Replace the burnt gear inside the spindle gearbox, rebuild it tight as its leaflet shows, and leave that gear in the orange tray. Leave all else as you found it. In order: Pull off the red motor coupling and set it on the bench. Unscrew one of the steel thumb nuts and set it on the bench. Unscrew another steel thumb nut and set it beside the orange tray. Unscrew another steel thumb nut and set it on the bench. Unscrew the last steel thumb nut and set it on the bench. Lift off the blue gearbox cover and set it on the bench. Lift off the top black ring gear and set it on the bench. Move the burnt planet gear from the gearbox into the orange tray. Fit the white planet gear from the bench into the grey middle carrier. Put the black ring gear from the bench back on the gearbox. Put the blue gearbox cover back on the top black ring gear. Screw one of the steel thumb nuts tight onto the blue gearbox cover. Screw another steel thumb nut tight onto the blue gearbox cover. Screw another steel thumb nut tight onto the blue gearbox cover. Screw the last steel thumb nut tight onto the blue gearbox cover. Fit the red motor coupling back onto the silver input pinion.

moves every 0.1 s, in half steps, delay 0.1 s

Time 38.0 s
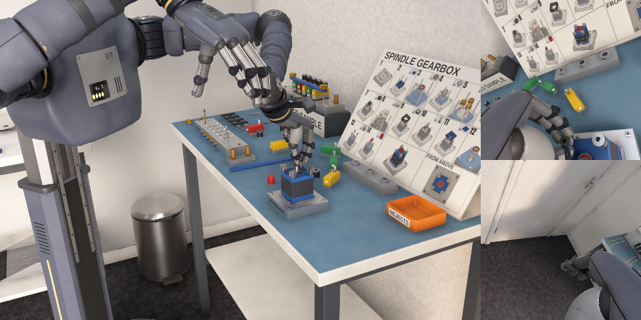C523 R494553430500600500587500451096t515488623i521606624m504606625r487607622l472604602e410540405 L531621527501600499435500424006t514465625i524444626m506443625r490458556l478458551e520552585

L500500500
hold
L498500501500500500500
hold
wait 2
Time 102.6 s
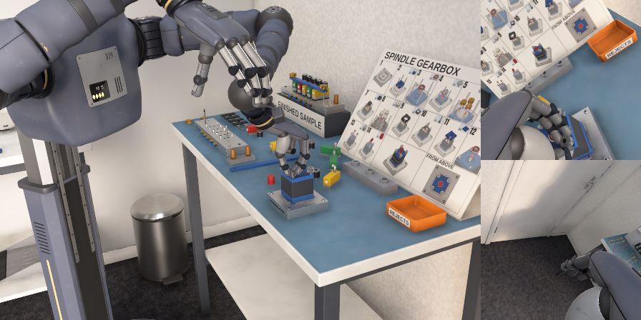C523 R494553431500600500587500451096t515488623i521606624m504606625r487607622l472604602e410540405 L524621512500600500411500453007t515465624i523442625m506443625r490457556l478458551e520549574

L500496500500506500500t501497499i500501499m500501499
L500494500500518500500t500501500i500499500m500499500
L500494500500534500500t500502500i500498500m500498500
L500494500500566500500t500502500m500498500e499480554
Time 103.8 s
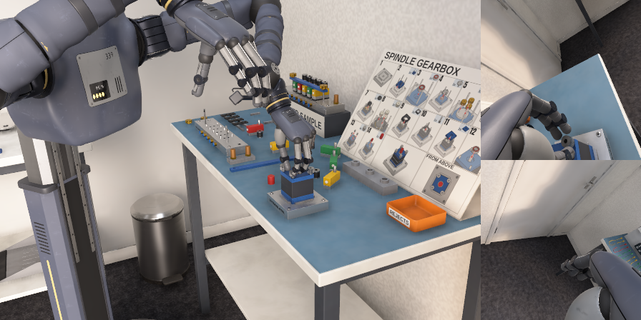C523 R494553431500600500587500451096t515488623i521606624m504606625r487607622l472604602e410540405 L524620512500600501443499582016t515468624i523438625m506437625r490460562l478460556e515540606

L500500500498554501500r500500502
L503500501498552501500r500500502e499488494
L503498501500548500500l501500501e501512502
L500500500500548500500
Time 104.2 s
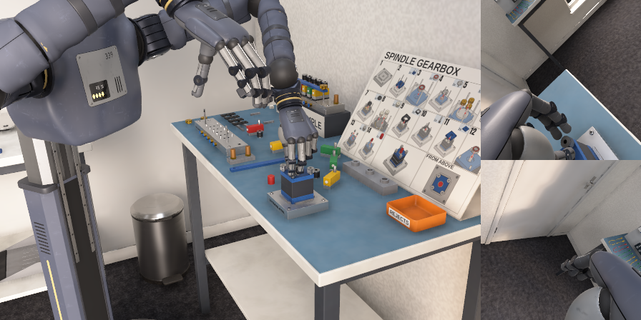C523 R494553430500600500587500451096t515488623i521606624m504606625r487607622l472604602e410540405 L524620512500600500482500598017t515469625i523437626m506437625r490460565l478460558e514536607

L500500500500548500500l500500501
L501500502500556500500l500501501
L500500500500570500500
L499500498498578501500e516540463
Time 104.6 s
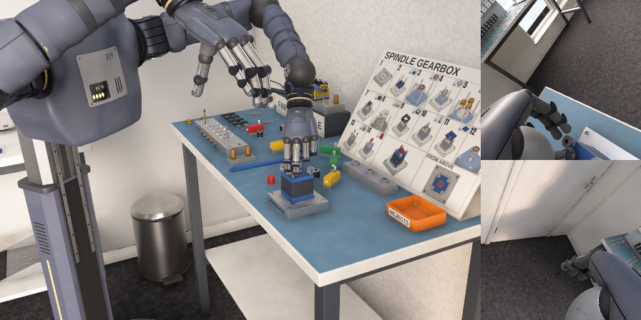C523 R494553430500600500587500451096t515488623i521606624m504606625r487607622l472604602e410540405 L525620513500600501520499598017t515469625i523437626m506437625r490459566l478460559e515544607

L499500498498590501500
L500500500500602500500e521524421
L500502500500608500500
L501500497500608500500e513508400
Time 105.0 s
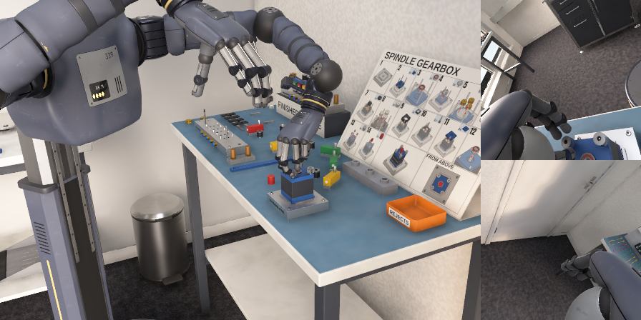C523 R494553431500600500587500451096t515488623i521606624m504606625r487607622l472604602e410540405 L524620513500600500577500564017t515469625i523437626m506437625r490459566l479461559e519552596

L501500497502608499500
L500500500502608499500e500498401
L500502500502610499500
L500502500501610497500e491490422
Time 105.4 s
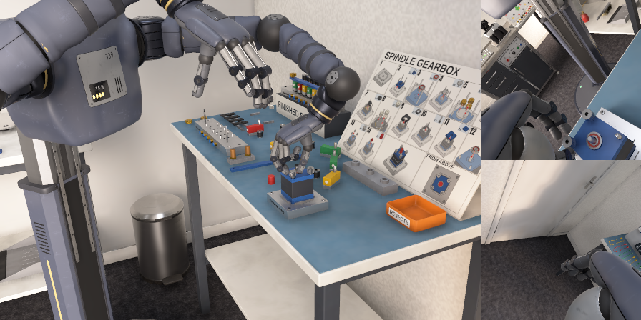C523 R494553430500600500587500451096t515488623i521606624m504606625r487607622l472604602e410540405 L524620512499600499599501487017t515469625i523437626m506437625r490459566l479461559e520553575

L500504500501608497500
L503502501501606497500e491482452
L503502501501584497500
L501504502502556496500
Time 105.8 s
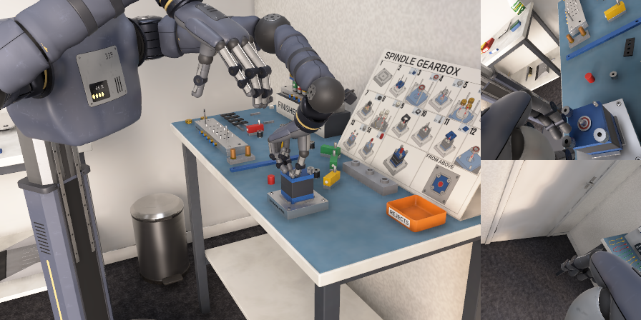C523 R494553430500600500587500451096t515488623i521606624m504606625r487607622l472604602e410540405 L524621512498600499558500418017t515469625i523437626m506437625r490459566l479461559e518551561

L500504500501528497500
hold
hold
hold
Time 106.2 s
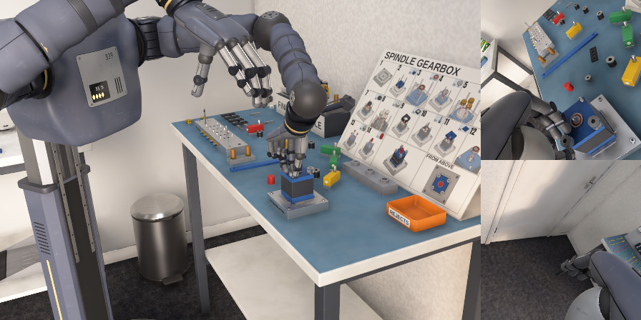C523 R494553430500600500587500451096t515488623i521606624m504606625r487607622l472604602e410540405 L524621512499600500535500406017t515469625i523437626m506437625r490459566l479461559e518550559

Lt500496500i500503500m500502500
L500498500500496500500t500494500i500505500m500504500
L501498502500486500500t500494500i500506500
L501500502500470500500t500499499i500506499m500504500
Re500498500 L501502502500438500500i500501499m500505500e504508514
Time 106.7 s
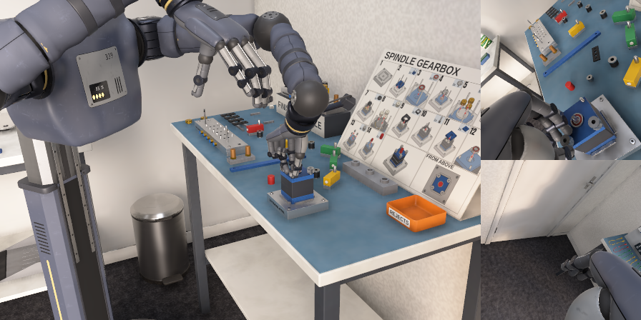C523 R494553430500600500587500451096t515488623i521606624m504606625r487607622l472604602e410540405 L524621512500600500539500408010t514466625i524441626m506441625r490459566l479461559e518550560

L501500502500408500500t501497499i500502499m500499500
L500500500500394500500t501492498i499503499m500500499
L501500502500392500500t502488497i499505499m500503498r500500497l501499498e511510563
L499500503500392500500t502486496i498507498m500506497
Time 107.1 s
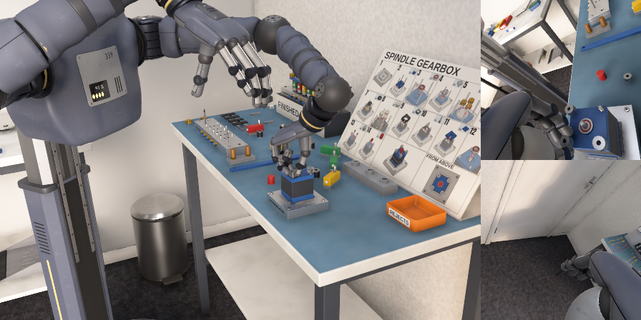C523 R494553430500600500587500451096t515488623i521606624m504606625r487607622l472604602e410540405 L525621512500600500586500448009t514465624i524442625m506441625r490459566l479461559e519553566

L498500501500392500500r500500497l501500497e504500590
L498500501500390500500r500500497l500500498
L498500501500390500500l500500498e493492604
L498500501499392498500t502492498i499505498m500503499r500500497l500500498
